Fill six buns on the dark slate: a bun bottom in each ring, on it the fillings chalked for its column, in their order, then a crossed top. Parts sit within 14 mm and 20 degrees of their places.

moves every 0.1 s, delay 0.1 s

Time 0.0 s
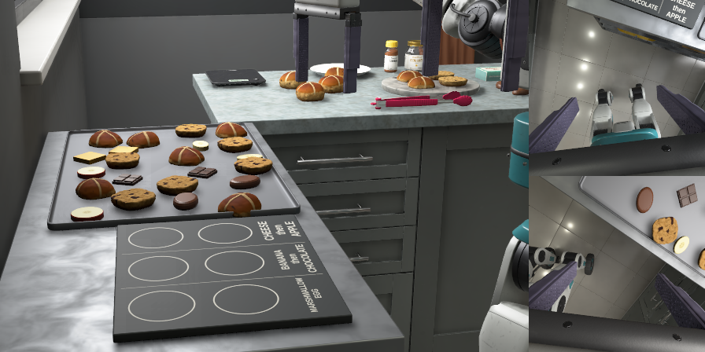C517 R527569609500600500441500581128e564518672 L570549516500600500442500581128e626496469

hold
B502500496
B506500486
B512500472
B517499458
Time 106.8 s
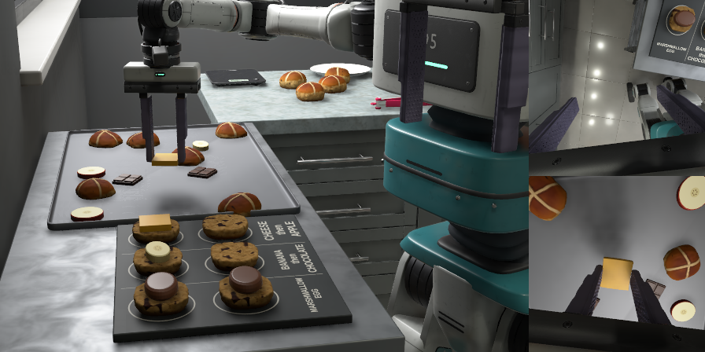C517 R458599586500600501400500502045e493542649 L549549445500600500451500587128e613511418

R525499450499494499500
R526499450500495499500
R526499450500495500500
R526499450499495500500e477499458
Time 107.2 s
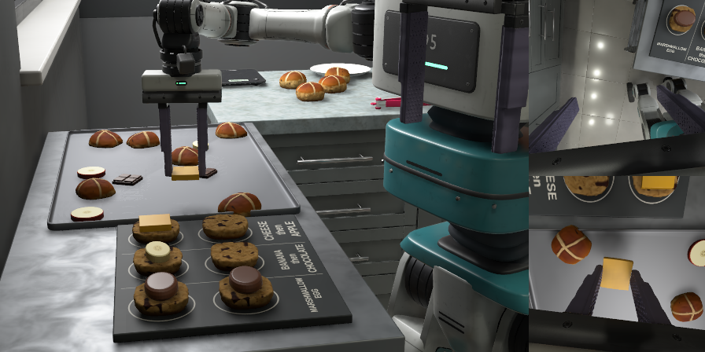C517 R469599564500600501400500494045e482544634 L549549445500600500451500587128e613511418

R525500451499495499500
R525503451499495499500
R524507452499495500500
R519512463500496500500
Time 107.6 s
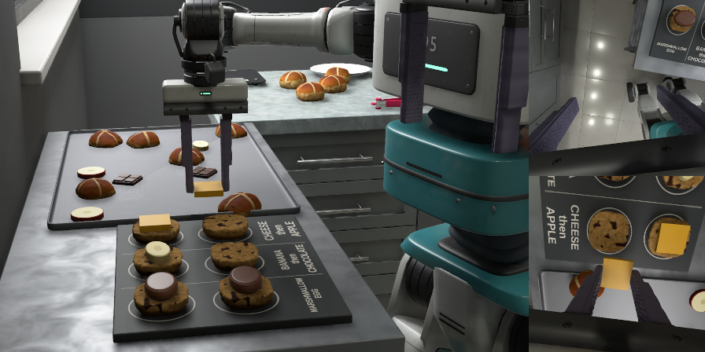C517 R480599542500600500401500486045e474544613 L549549445500600500451500587128e613512418

R513515475
R506514488499499500500
R502511497
hold
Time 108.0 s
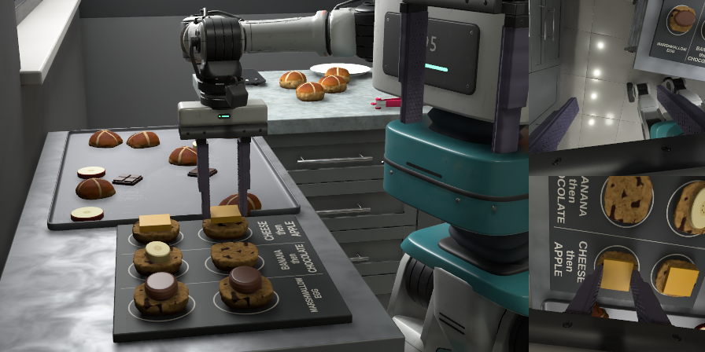C517 R484605533500600501401500483045e473546606 L549549445500600500451500587128e613512418

hold
hold
R500500500500500500514
hold
hold
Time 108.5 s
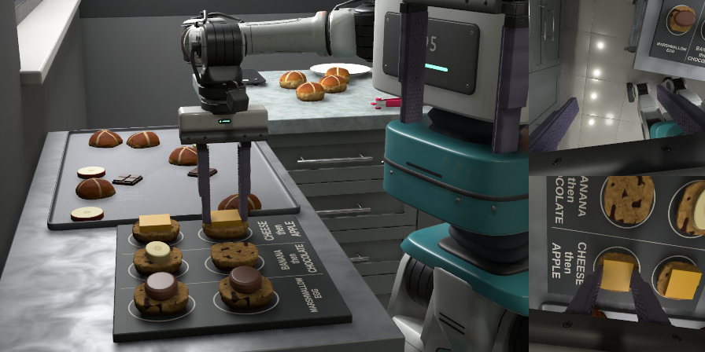C517 R484606533500600500401500483045e473547607 L549549445500600500451500587128e613512418

hold
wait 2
R499496502
R499489504
R498485514
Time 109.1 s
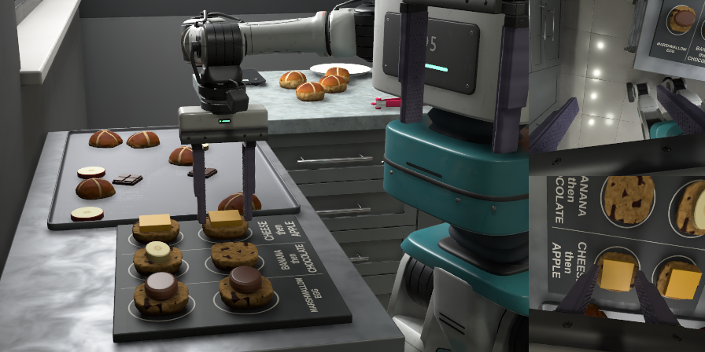C517 R484605533500600500401500483059e473547607 L549549445500600500451500587128e613512418

R495485530500499500500
R493489545500498500500e512492547
R492494552
R491498554500498500500
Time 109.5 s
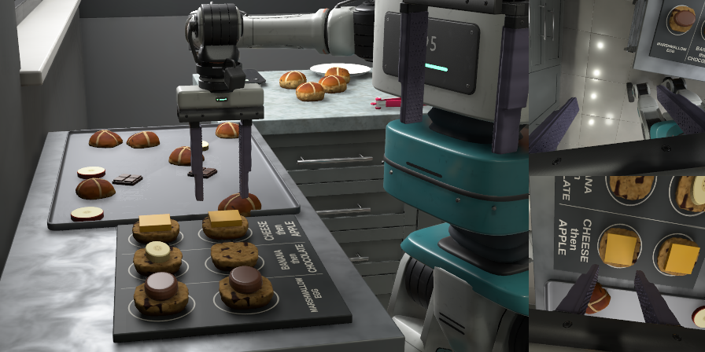C517 R482599548499600499402499481059e478543626 L549549445500600500451500587128e613511418

R491500555501498499500
R491500555
R492500555501499500500
R492500555501498500500
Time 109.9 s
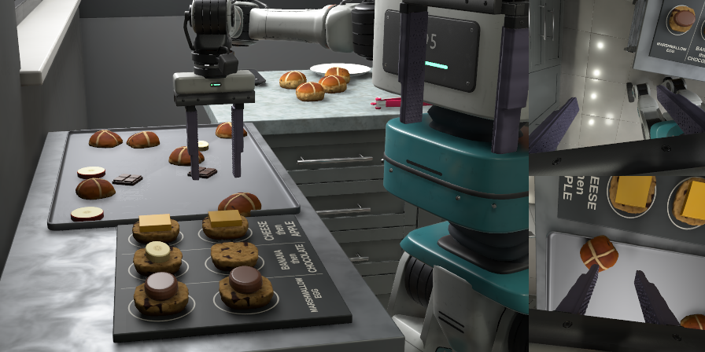C517 R478599572500600499402500479059e493542648 L549549445500600500451500587128e613511418

R491501555501498500500
R490501555500498500500
R491500556
R491500555501499500500e541495523
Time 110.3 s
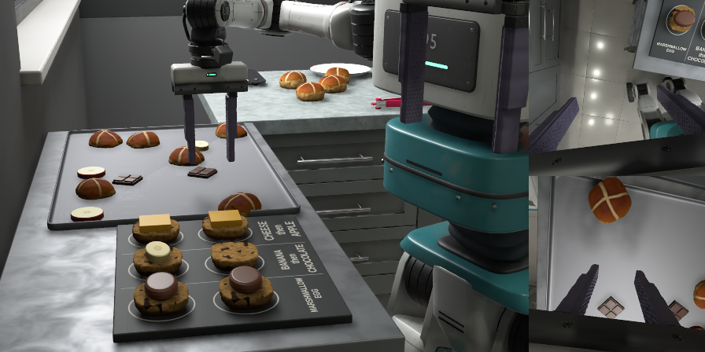C517 R474599596500600499403500476059e513539664 L549549445500600500451500587128e613511418

R491500555501498500500e539500519
R491500555e536499514
R491501555501498500500
R491501555501498500500
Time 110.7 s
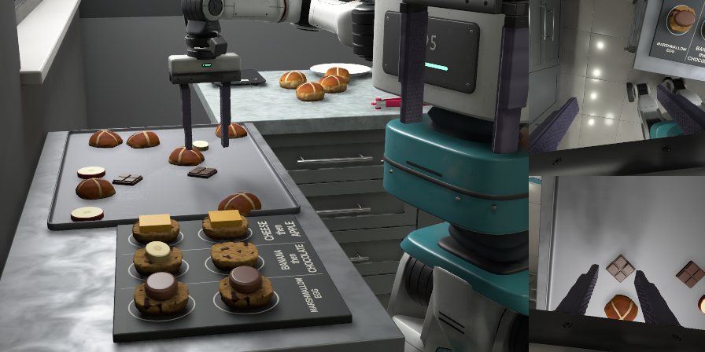C517 R471599620500600499403500474059e528538670 L549549445500600500451500587128e613511418

R491501555501498501500
R491501555501498501500
R491502555
R492503552501499500500e510502502
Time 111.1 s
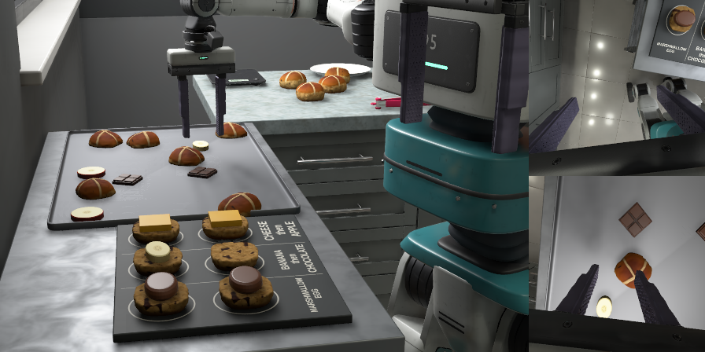C517 R467600641500600499404500472059e536536672 L549549445500600500451500587128e613511418

R492505546501498500500
R494507535
R497508521
R498506509
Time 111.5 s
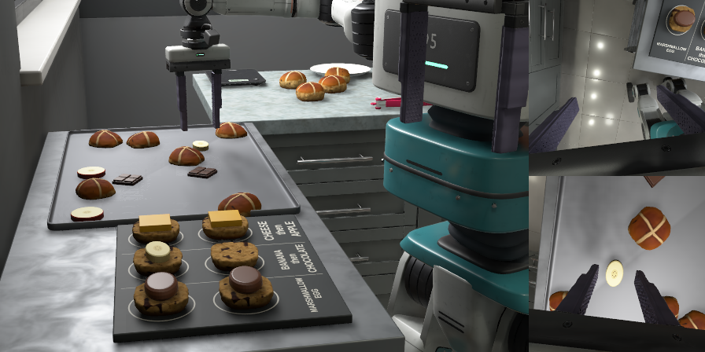C517 R464602661501600500405501470059e538537672 L549549445500600500451500587128e613511418

hold
hold
hold
R500506500500501500492e501507500 Le498504501
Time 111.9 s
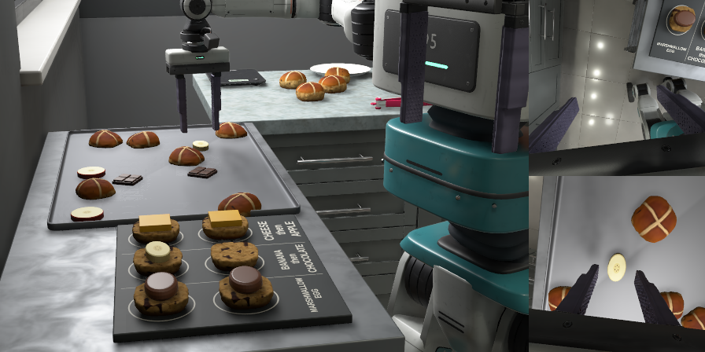C517 R464603663500600500405500470059e538536672 L549549445500600500451500587128e613511418

R500513500
R500518500500501500500
R500519499
R500515499
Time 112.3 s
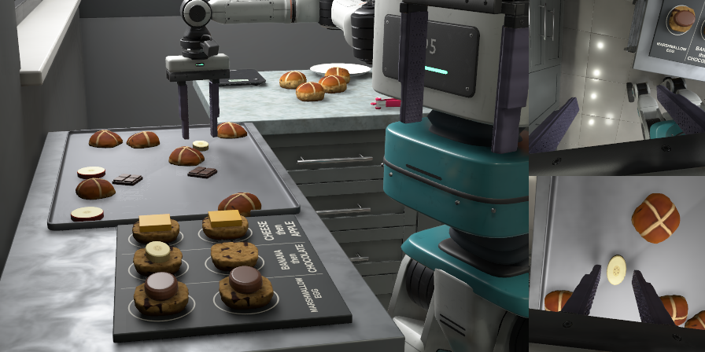C517 R464609663500600500404500471051e538538672 L549549445500600500451500587128e613512418

R500509500
R500504500
hold
R500500500
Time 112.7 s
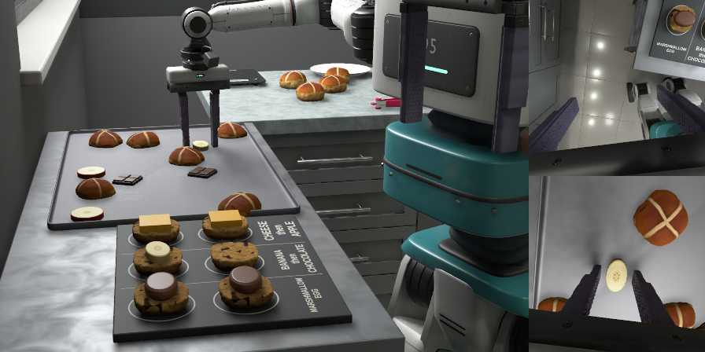C517 R464613663500600500404500471051e538538672 L549549445500600500451500587128e613512418

hold
R500500500500500500480
hold
hold
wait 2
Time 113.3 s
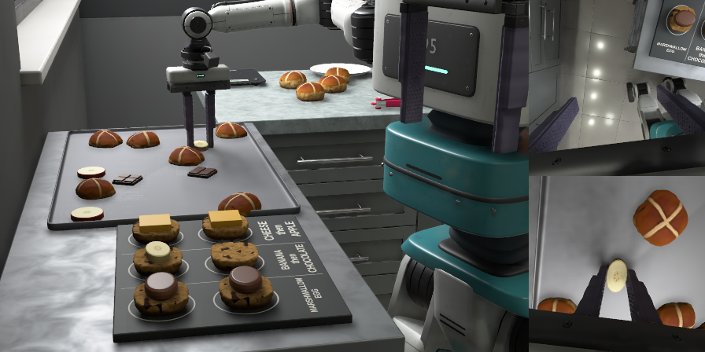C517 R464613663500600500404500471031e538538672 L549549445500600500451500587128e613512418

hold
R500499500
R500492499
R501483497
R503476485
R504474474500501500500
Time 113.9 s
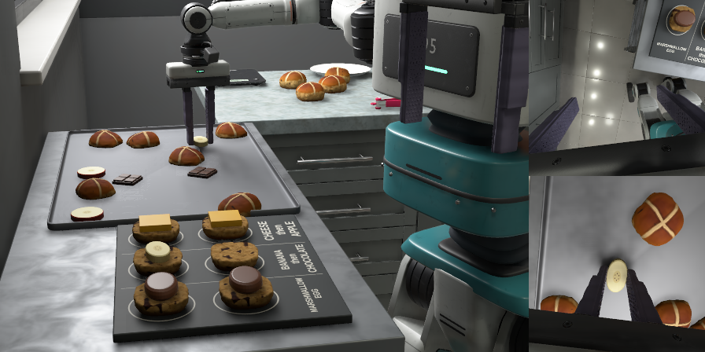C517 R464608662500600500404500471031e539538672 L549549445500600500451500587128e613512418

R504480473
R503490478
R502497487
hold
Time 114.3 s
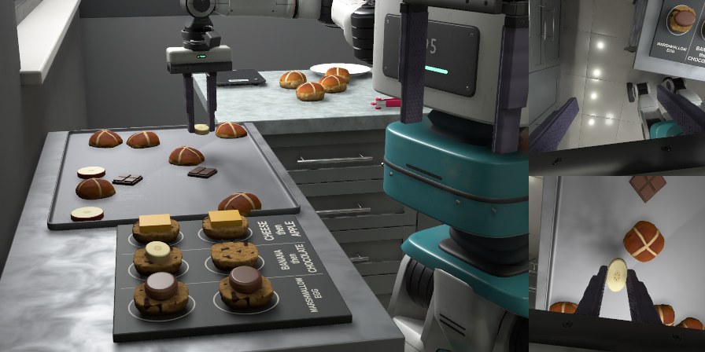C517 R466601652500600501404500472031e538537672 L549549445500600500451500587128e613512418

hold
hold
R502498489e498504500
R504496475500501500500
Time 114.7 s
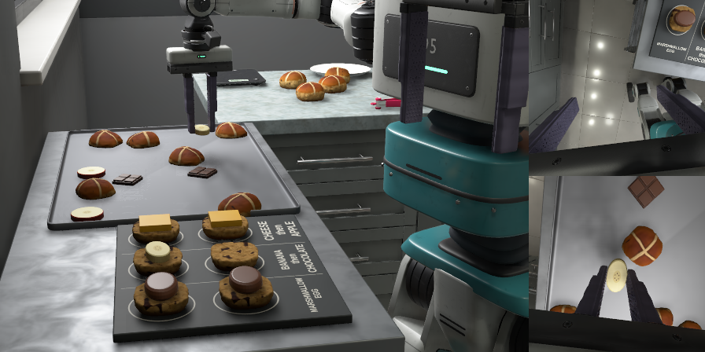C517 R466601651500600500404500472031e538537672 L549549445500600500451500587128e613512418

R506496461
R508497452500501500500
R508498449499501500500
R508500448499501500500
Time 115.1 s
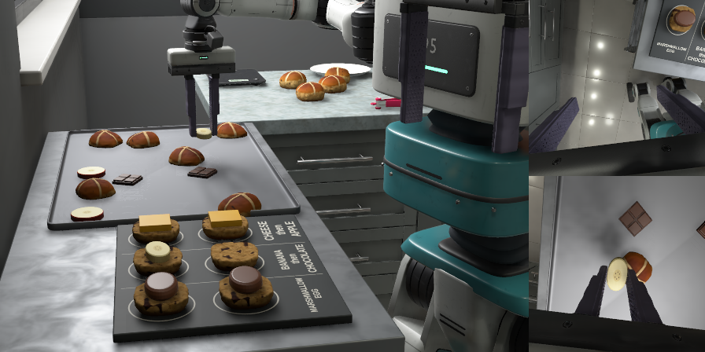C517 R468599635500600501404500473031e534538671 L549549445500600500451500587128e613512418

R509500448
R509500448500501499500
R508499448
R508500448499502500500
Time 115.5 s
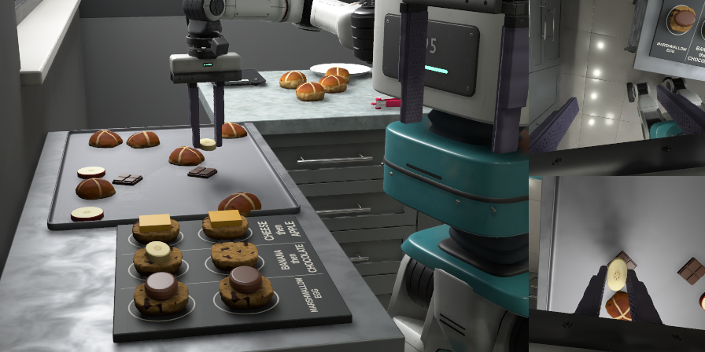C517 R472599613500600501403500475031e522539668 L549549445500600500451500587128e613512418

R509500448
R509499448
R508499448499501499500
R508500448e458505465
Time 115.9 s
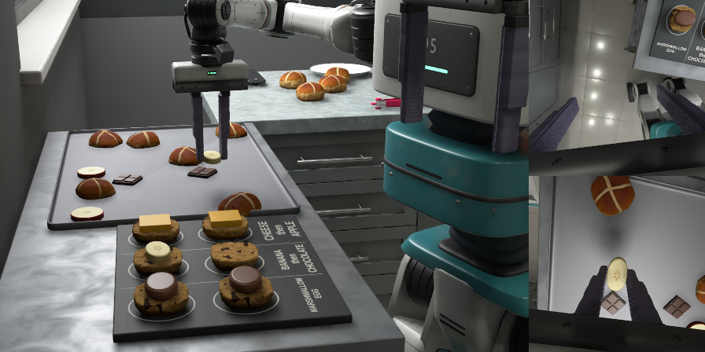C517 R476599590500600501403500476031e505542659 L549549445500600500451500587128e613512418

R509500448500501500500e459502459
R508499448
R508499448499502500500
R508499448
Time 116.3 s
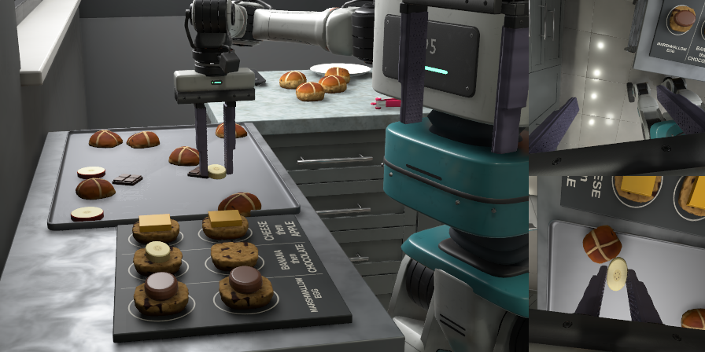C517 R479599568500600501403500478031e487543641 L549549445500600500451500587128e613513419

R509500448499501500500
R509500448
R508499448499501500500
R508499448e489496446
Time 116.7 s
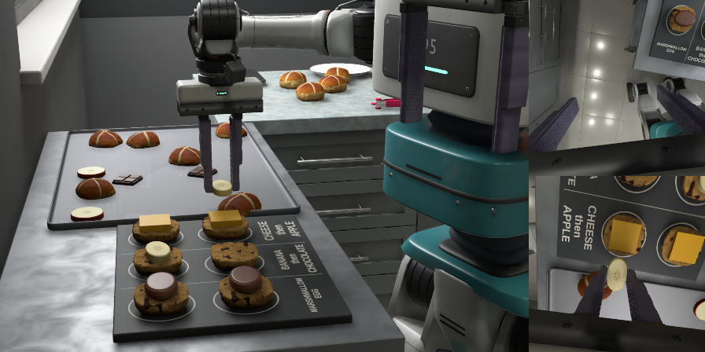C517 R483598542500600501402500480031e474545612 L549549445500600500451500587128e613512419

R508500448499501500500
R509502448
R509504449499501500500
R508507451
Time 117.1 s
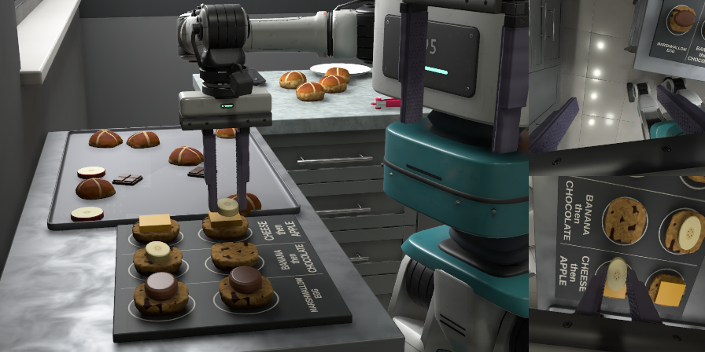C517 R487599522500600500402501481031e472544595 L549549445500600500451500587128e613512419

R506512462499501501500
R504516475
R501514488
R500510497
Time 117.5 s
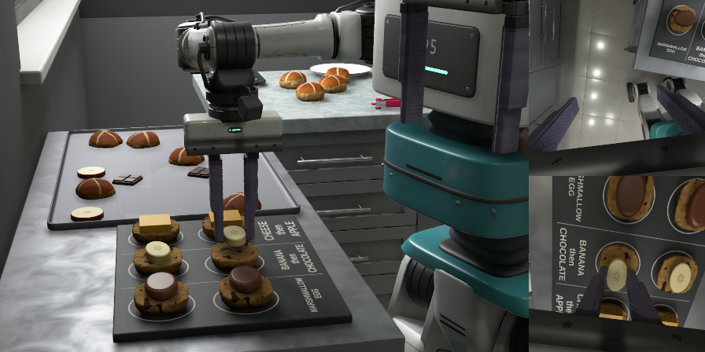C517 R489603505500600500402500483031e474546578 L549549445500600500451500587128e613512419

R500505500
hold
hold
R500500500500500500538
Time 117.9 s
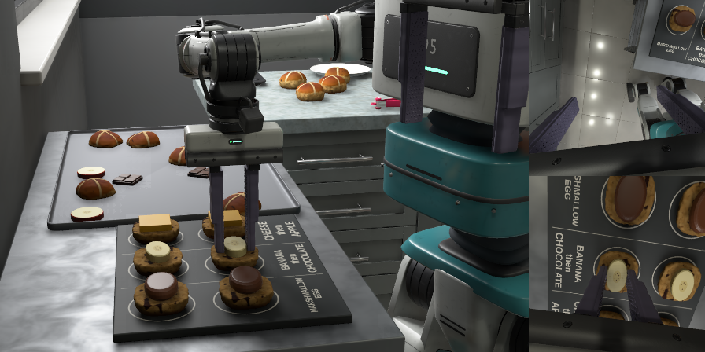C517 R489606505500600500402500482031e474547578 L549549445500600500451500587128e613512419

hold
hold
hold
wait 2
R499499501
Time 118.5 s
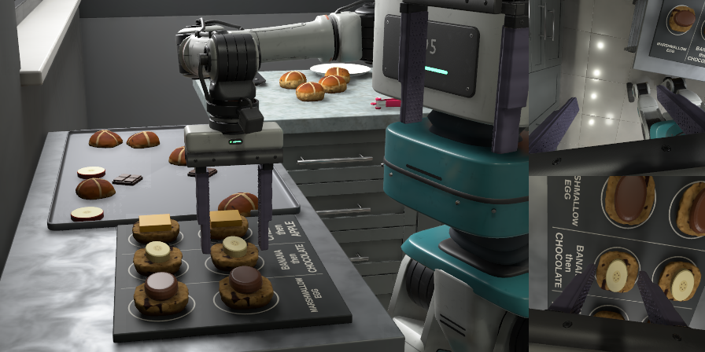C517 R490606505500600500402500482069e474547578 L549549445500600500451500587128e613513418

R498492502
R494485504
R483483513500501500500
R471486523e495490526
